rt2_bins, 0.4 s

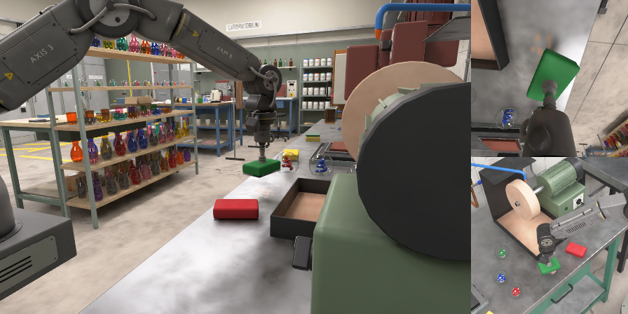R 510 -382 70, 0 0 -100, -32 95 0, 0. Camera -194 -606 257, 90 38 -23, 38 -92 -2

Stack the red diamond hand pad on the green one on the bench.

0 120 128 130 128 128 128 255
